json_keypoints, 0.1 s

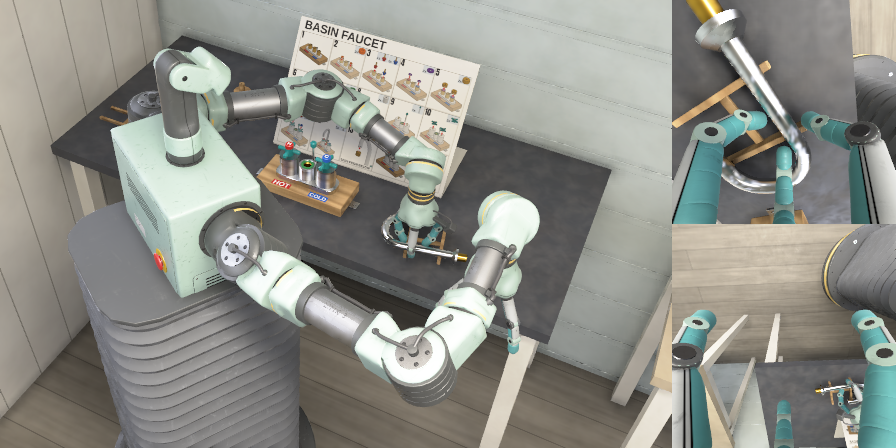R 376 -455 1107, 0 0 -100, 0 100 0, 142, tips 0 -82 147, 71 41 147, -71 41 147. L 520 -82 872, 0 0 -100, -71 -70 1, 42, tips 0 29 147, 25 -14 147, -25 -14 147. Base. Camera -341 -1050 2205, 39 59 -71, 85 -52 3
{"right": {"points": [376.2, -455.0, 1227.2, 376.0, -536.1, 1107.2, 376.0, -374.0, 1107.2], "thumb": [0.0, -81.9, 146.7], "index": [70.7, 40.8, 146.7], "middle": [-70.7, 40.8, 146.7]}, "left": {"points": [520.8, -81.9, 992.1, 498.3, -104.1, 872.2, 542.3, -60.6, 871.9], "thumb": [0.0, 29.0, 147.0], "index": [25.1, -14.5, 147.1], "middle": [-24.8, -14.3, 146.9]}, "base": [0.0, 0.0, 0.000]}

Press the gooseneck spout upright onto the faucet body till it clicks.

{"right": {"points": [376.0, -455.4, 1226.9, 375.9, -536.6, 1107.0, 375.9, -374.5, 1106.8], "thumb": [0.0, -81.8, 146.7]}, "left": {"points": [521.0, -81.6, 989.9, 498.7, -103.9, 870.1, 542.7, -60.4, 869.8], "thumb": [0.0, 29.1, 147.0], "index": [25.2, -14.6, 147.0], "middle": [-24.9, -14.4, 146.9]}}
